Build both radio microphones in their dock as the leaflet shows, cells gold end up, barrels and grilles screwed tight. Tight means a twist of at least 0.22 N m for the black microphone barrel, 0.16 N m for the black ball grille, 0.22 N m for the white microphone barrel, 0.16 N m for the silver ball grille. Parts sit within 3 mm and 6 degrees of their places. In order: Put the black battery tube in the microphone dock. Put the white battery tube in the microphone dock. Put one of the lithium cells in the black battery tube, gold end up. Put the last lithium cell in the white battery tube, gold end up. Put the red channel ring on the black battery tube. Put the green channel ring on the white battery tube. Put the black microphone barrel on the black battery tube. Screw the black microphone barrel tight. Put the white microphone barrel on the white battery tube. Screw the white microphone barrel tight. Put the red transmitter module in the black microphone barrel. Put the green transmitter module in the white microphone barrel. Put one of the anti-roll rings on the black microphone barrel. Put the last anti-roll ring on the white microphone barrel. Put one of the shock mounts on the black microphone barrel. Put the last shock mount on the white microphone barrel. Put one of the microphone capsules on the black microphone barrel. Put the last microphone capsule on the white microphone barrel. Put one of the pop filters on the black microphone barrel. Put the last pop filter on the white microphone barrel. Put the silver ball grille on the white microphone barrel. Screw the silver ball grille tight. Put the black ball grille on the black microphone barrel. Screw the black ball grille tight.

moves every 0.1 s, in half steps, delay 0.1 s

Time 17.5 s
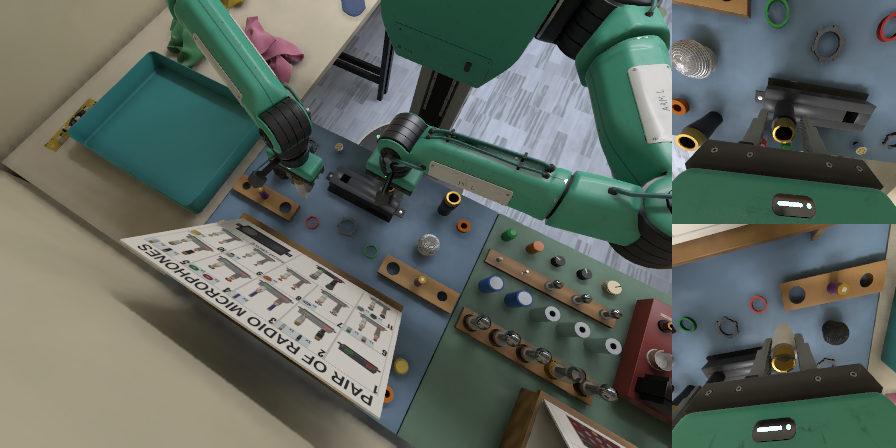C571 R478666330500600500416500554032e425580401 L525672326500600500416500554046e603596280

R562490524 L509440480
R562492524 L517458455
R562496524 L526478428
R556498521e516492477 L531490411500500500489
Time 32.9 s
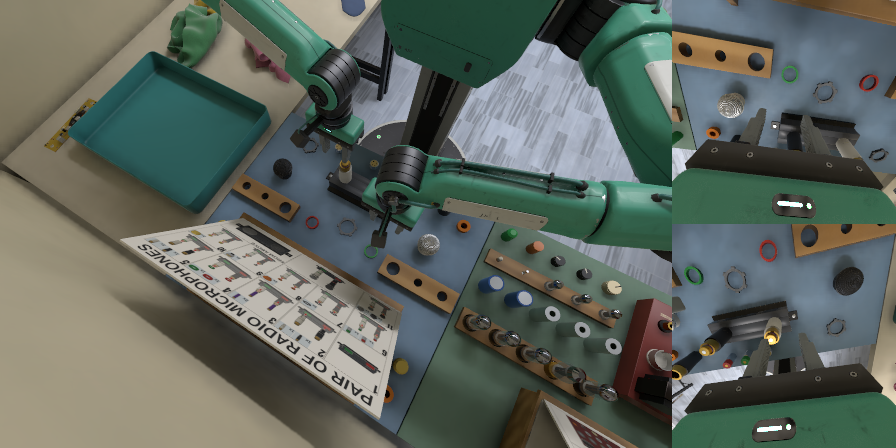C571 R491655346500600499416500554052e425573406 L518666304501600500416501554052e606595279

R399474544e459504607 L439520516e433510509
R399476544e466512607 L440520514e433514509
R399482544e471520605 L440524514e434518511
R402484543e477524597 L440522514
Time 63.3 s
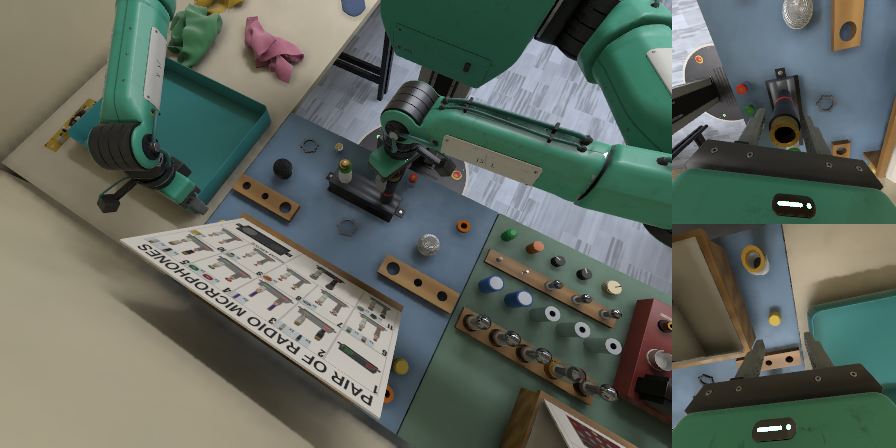C571 R415657313500600500416500554058e421587406 L525657326501600500422500438053e605586281

hold
L502498501500500500460
L502498501500500500460
L501498503499500502460
L501498503499500502490
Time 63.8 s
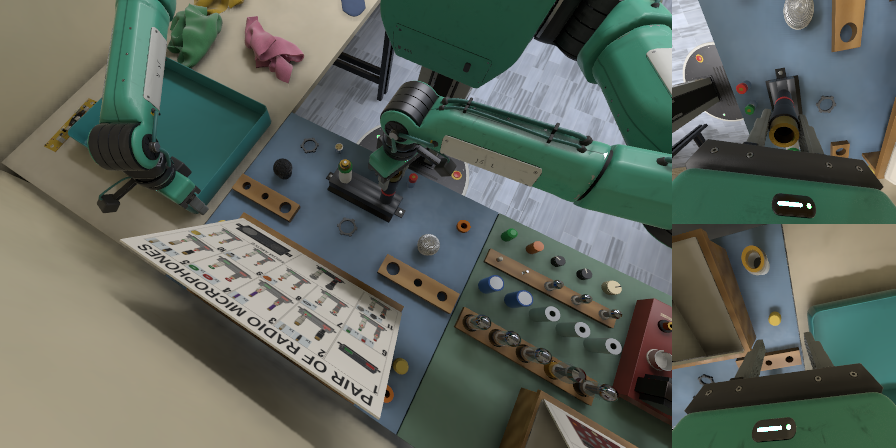C571 R415657313500600500416500554058e421587406 L525657326501600500422500438039e605586281

L502498501500500500490
L502498501500500500490
hold
hold
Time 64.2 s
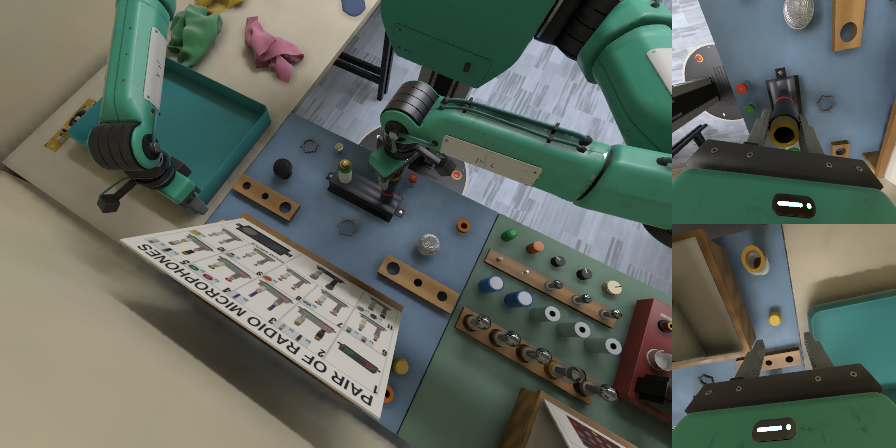C571 R415657313500600500416500554058e421587406 L525657326500600500422500438039e605586281

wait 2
L502498501500546500500
L502498501500594500500
L502498501500612500500e501510498
L502498501500612500500
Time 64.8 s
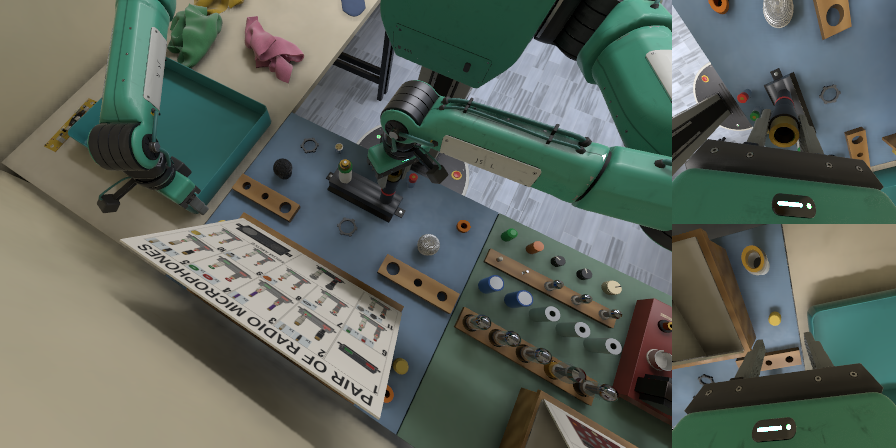C571 R415657313500600500416500554058e421587406 L525657326500600500403500477039e605588281

L502498501500612500500
L502498501500612500500e501512498
L502498501501612498500
L501498503501612498500
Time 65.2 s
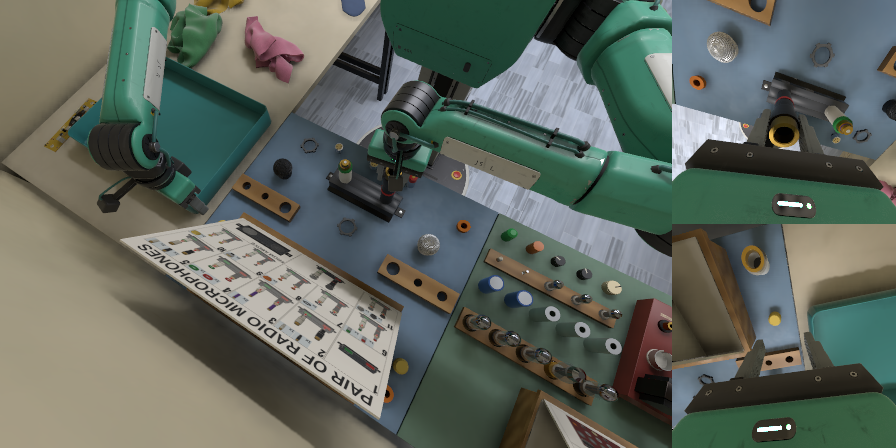C571 R415657313500600500416500554058e421587406 L525657326500600500418500557039e605590280

L501498503500612500500e498510499
L504498502500612500500
L504498502500612500500
L502498501501612498500e498510499
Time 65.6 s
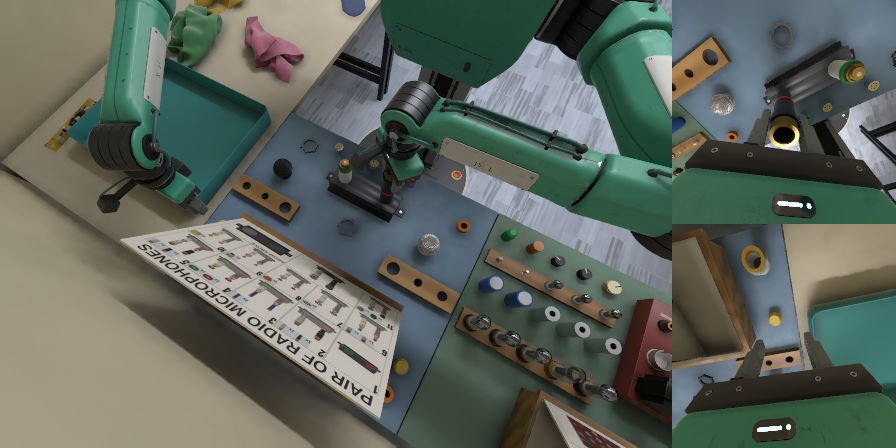C571 R415657313500600500416500554058e421587406 L525657326500600500487500599039e605593280

L501498503501612498500
L501498503500612500500
L503498503500612500500e501510498
L504498502501612498500
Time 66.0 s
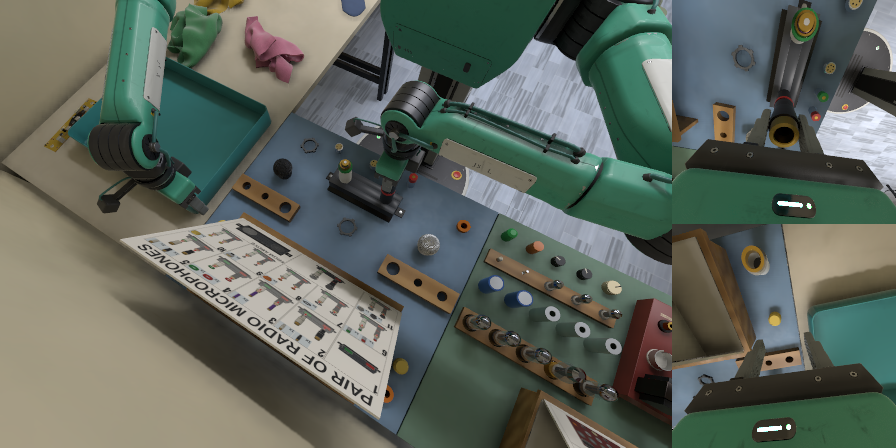C571 R415657313500600500416500554058e421587406 L525657326500600500573500569039e605594280

L502498501501612498500
L502498501501612498500e497504501
L502498501500612500500
L504498502500612500500
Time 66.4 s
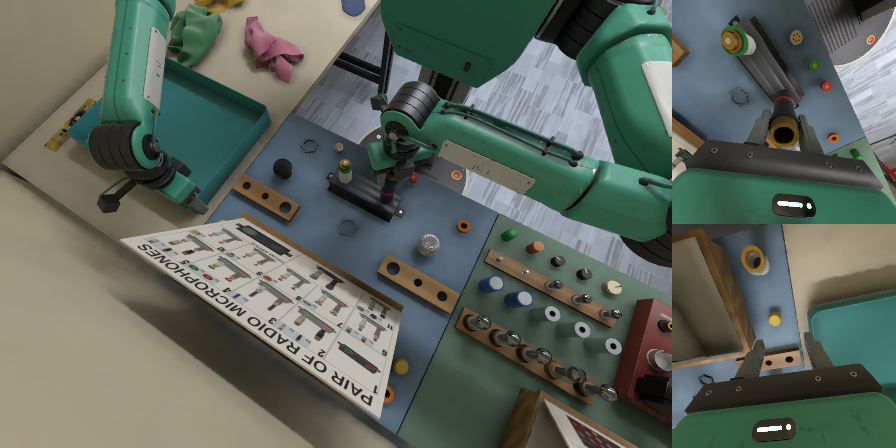C571 R415658313500600500416500554058e421588406 L525657326500600500600500503039e605596280

L504498502500612500500
L502498501500612500500e497502501
L501498503500612500500
L501498503500612500500
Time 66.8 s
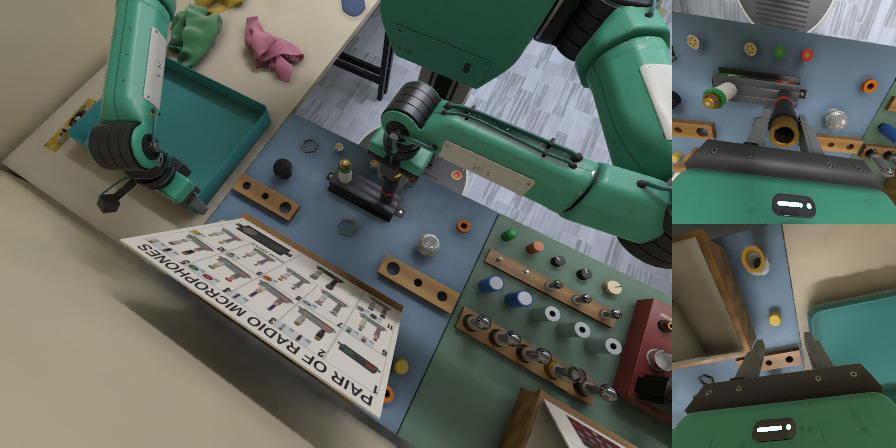C571 R415657313500600500416500554058e421588406 L525657326500600500561500421039e605597279

L502498501500612500500
L502498501500610500500e500504500
L502498501500602500500
L504498502500586500514
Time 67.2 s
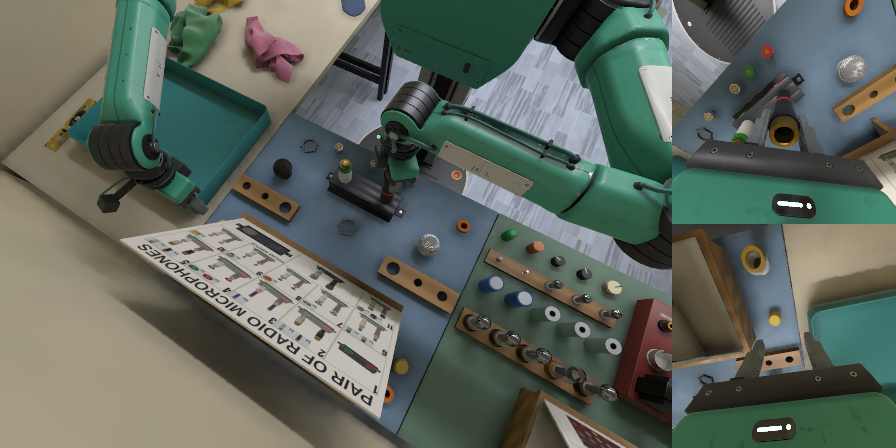C571 R415657313500600500416500554058e421588406 L525657326500600500494500400039e605598279

L502498501500552500500
L502498501
hold
L501498503500500500500
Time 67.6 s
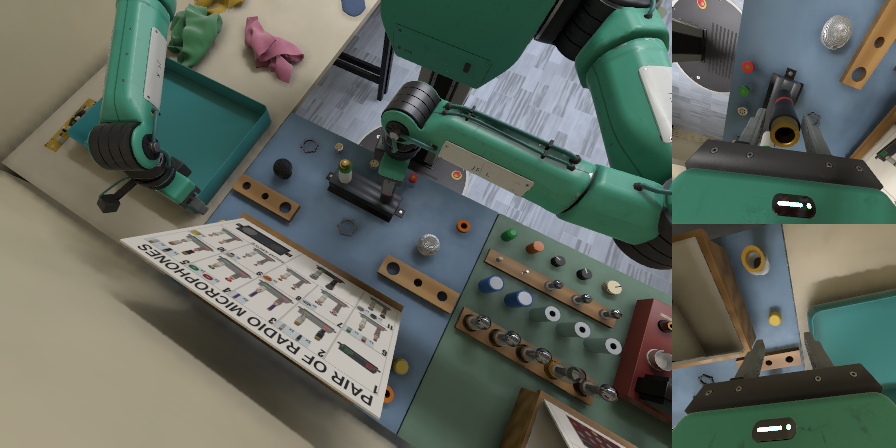C571 R415657313500600500416500554058e421588406 L525657326500600500463500407053e605599279

hold
L502498501500492500500
L504498502500452500500
L504498502500412500500e500494500
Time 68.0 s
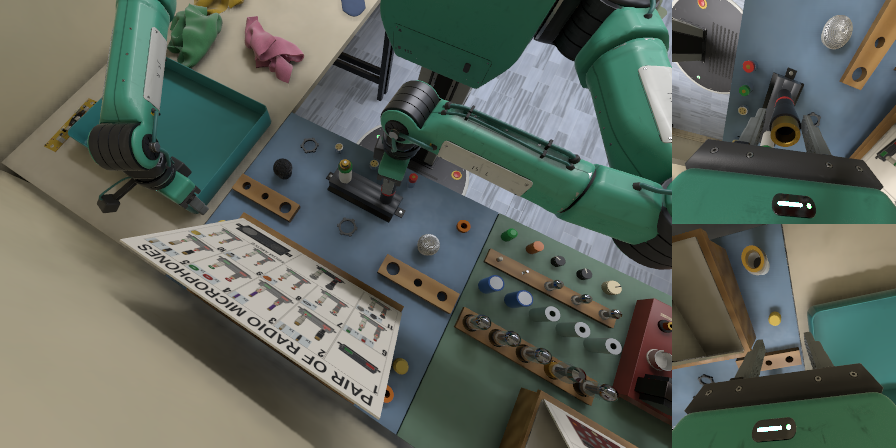C571 R415657313500600500416500554058e421588406 L525657326500600500469500405053e605599279

L502500501499392502500
L502498501499388502500
L502498501500388500500e500494500
L502498501500388500500
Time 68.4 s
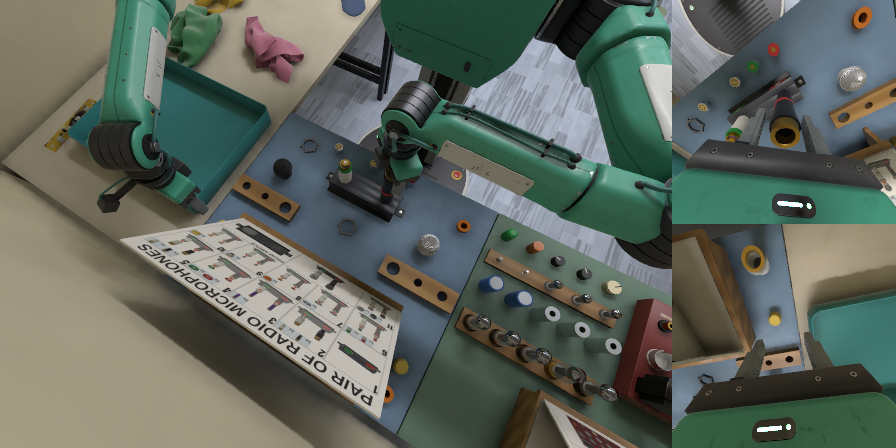C571 R415657313500600500416500554058e421587406 L525657326500600500546500411053e605597279

L501498503499388502500
L502500501499388502500e500496500
L502498501500388500500
L502498501500388500500
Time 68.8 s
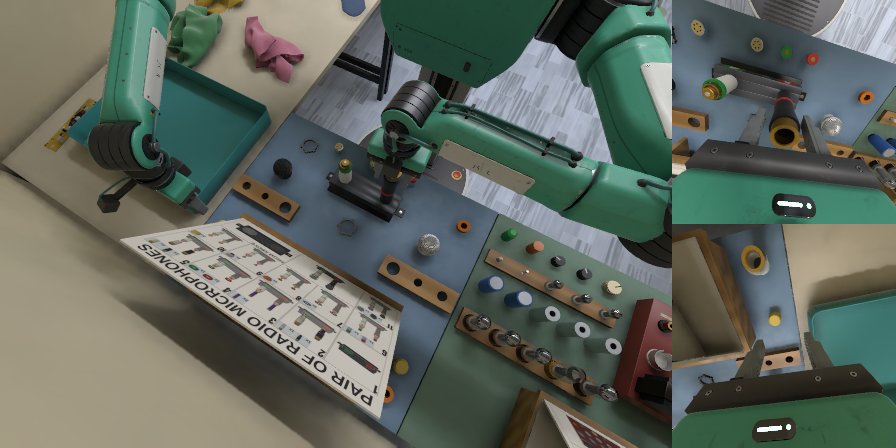C571 R415657313500600500416500554058e421587406 L525657326500600500597500475053e605596279

L504500502500388500500e499492502
L504500502499388502500
L502498501499388502500
L502496501499390502500
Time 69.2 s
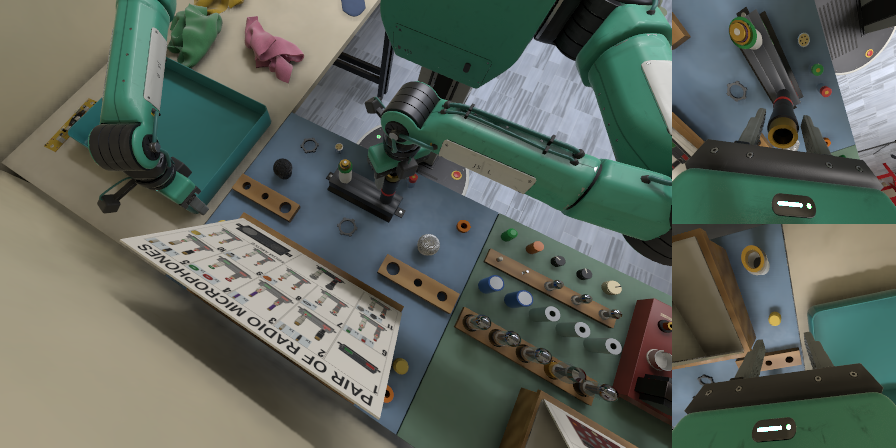C571 R415657313500600500416500554058e421587406 L525657326500600500583500555053e605595280

L502498501500390500500e497492501
L501498503500388500500
L501498503500388500500
L502498501499388502500e499490502
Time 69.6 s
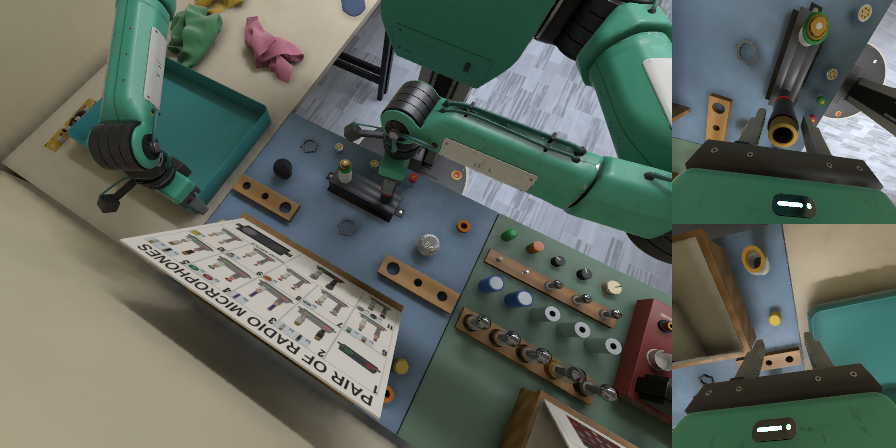C571 R415657313500600500416500554058e421587406 L525657326501600500516500599053e605593280

L503498499499388502500
L502498501499388502500
L502500501501388503500e502492501
L502500501501388503500
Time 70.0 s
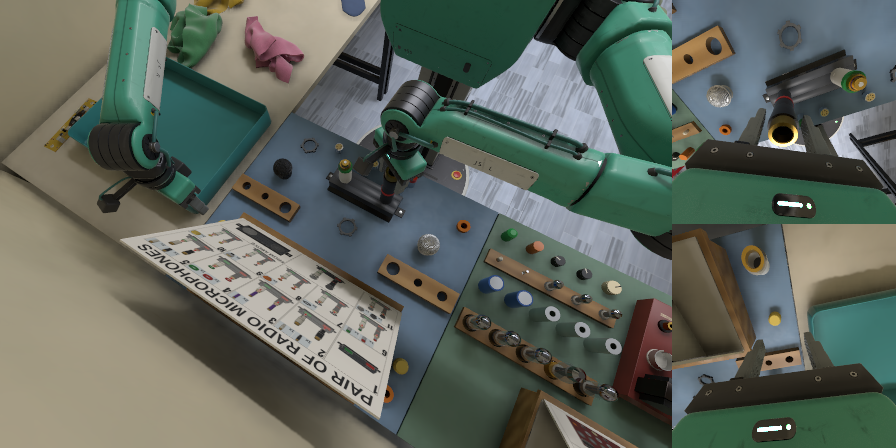C571 R415657313500600500416500554058e421587406 L525657326500600499429500571053e605590280

L504498502500388500500
L501498503500388500500
L501498503499388502500e499488502
L502498501499390502500
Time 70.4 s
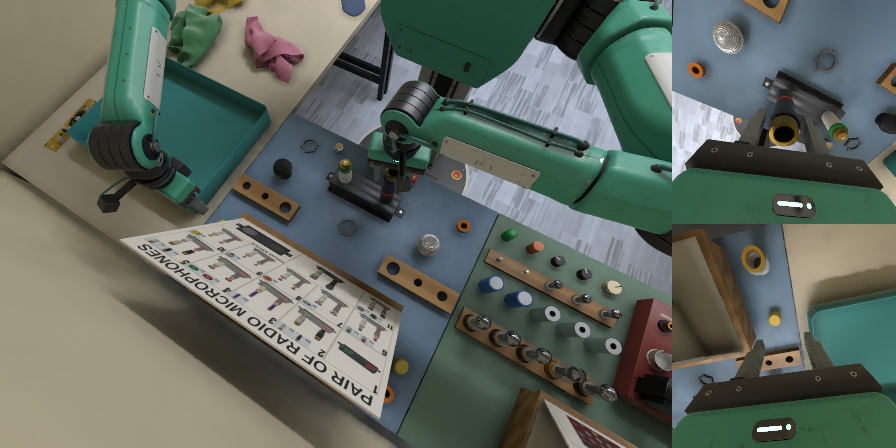C571 R415657313500600500416500554058e421587406 L525657326501600500400501505053e605588281

L502498501499398502500
L502498501499414502500
L502498501500448500500
hold
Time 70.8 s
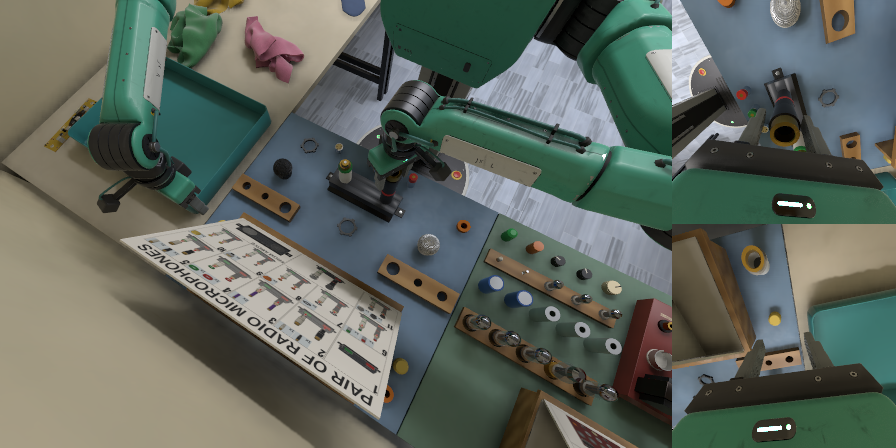C571 R415657313500600500416500554058e421587406 L525657326500600499420500440053e604587281

hold
hold
L504498502499500502460
L504498502499500502460
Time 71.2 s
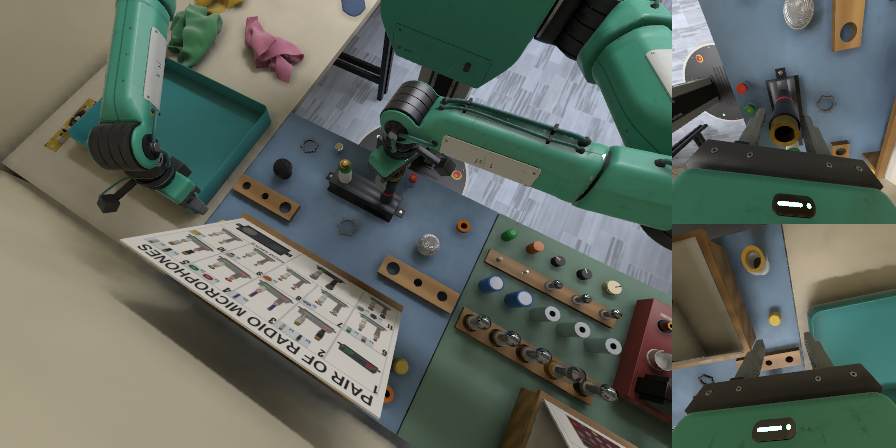C571 R415657313500600500416500554058e421587406 L525657326501600500422500438050e605587281

L502498501500500500461
hold
hold
hold
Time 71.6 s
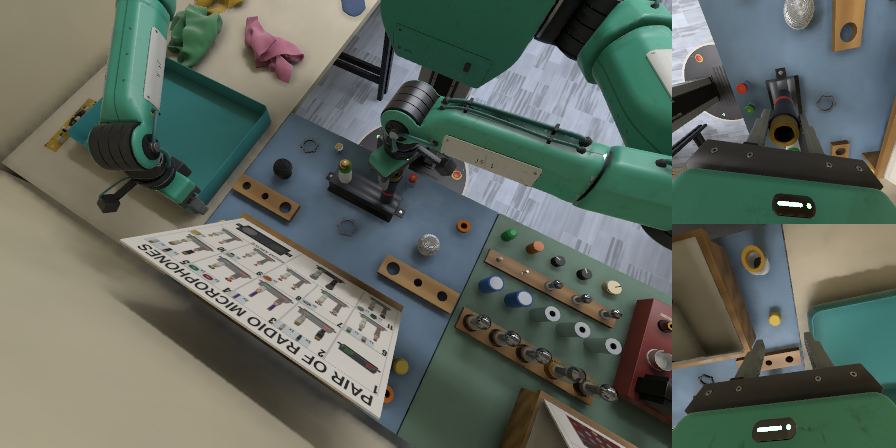C571 R415657313500600500416500554058e421587406 L525657326501600500422500438039e605587281

L502498501500546500500e501504498
L502498501500594500500
L502498501500612500500e501510498
L502498501500612500500
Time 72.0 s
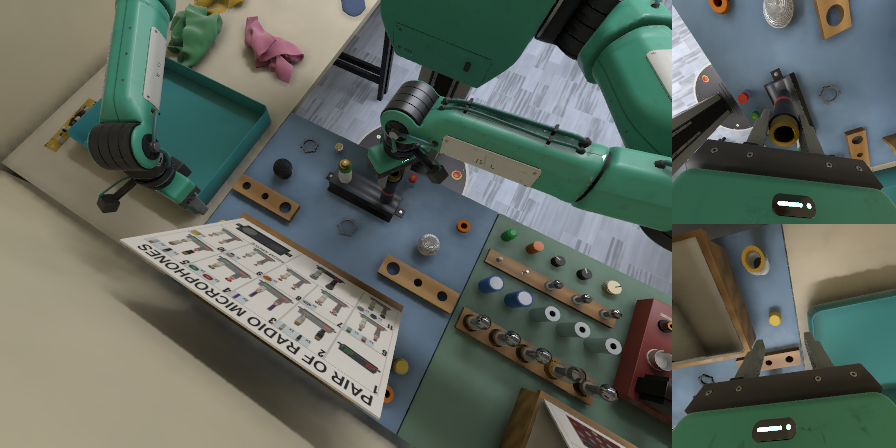C571 R415657313500600500416500554058e421587406 L525657326500600499403500477039e605588281

L502498501500612500500
L502498501500612500500e501512498
L501498503501612498500
L501498503501612498500
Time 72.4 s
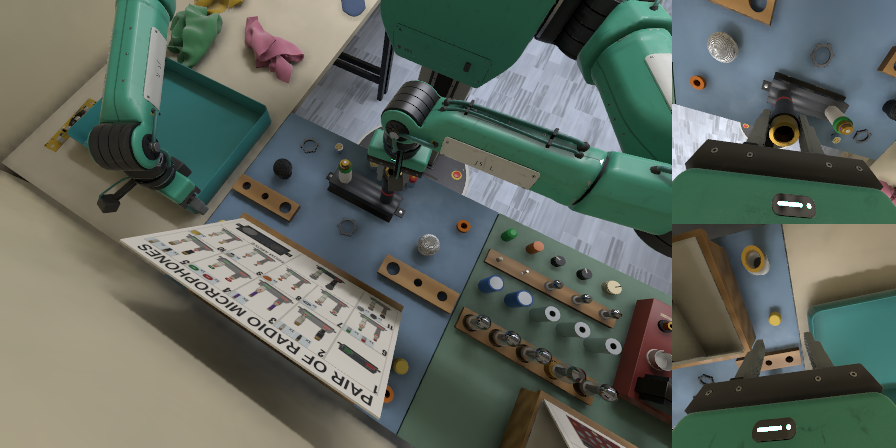C571 R415657313500600500416500554058e421587406 L525657326500600499418500557039e605591280

L501498503500612500500e501510498
L504498502500612500500
L504498502500612500500
L502498501501612498500e501510498
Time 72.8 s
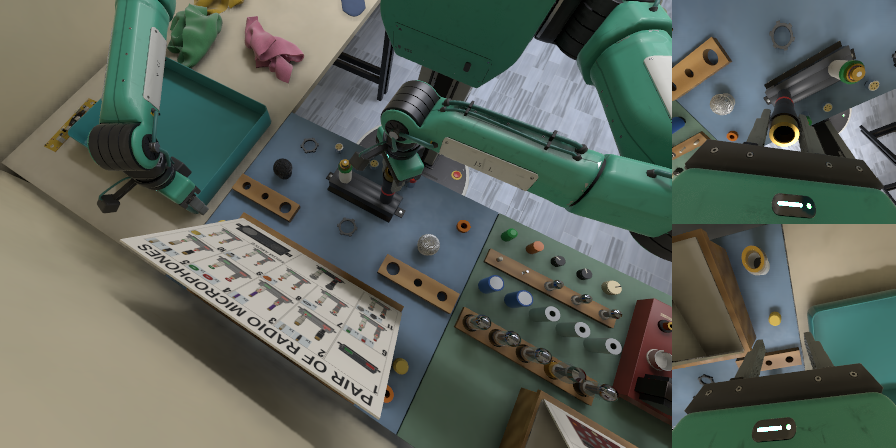C571 R415657313500600500416500554058e421587406 L525657326500600499487501599039e605593280

L501498503501612498500
L501498503501612498500
L501498503500612500500e500504500
L504498502500612500500
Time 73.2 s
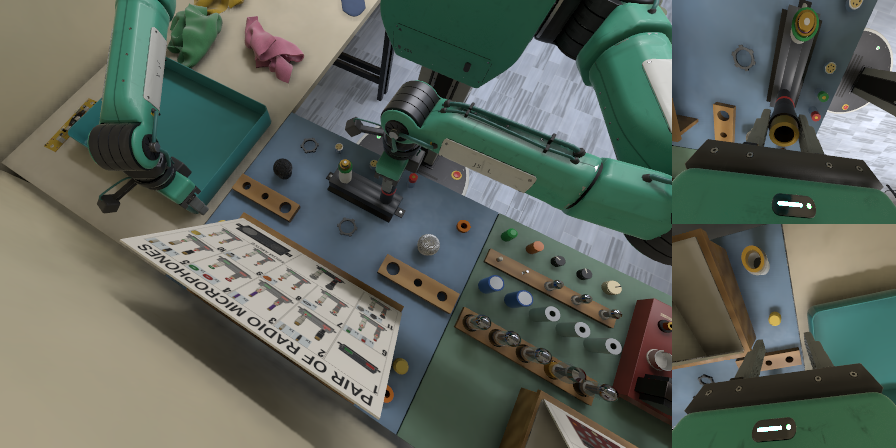C571 R415657313500600500416500554058e421587406 L525657326500600499565500576039e605594280

L504498502501612498500
L502498501501612498500
L502498501501612498500e498506499
L504498502500612500500
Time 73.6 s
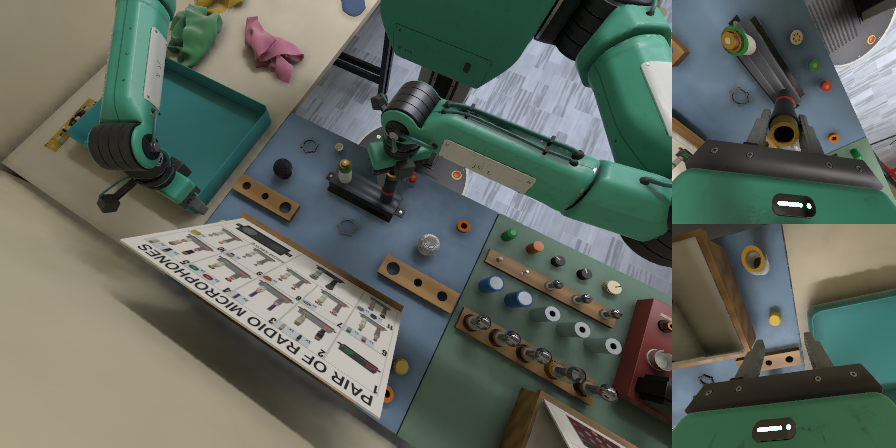C571 R415657313500600500416500554058e421587406 L525657326500600500600500503039e605596279

L503498503500612500500
L503498503501612498500e498506499
L502498501501612498500
L502498501500612500500
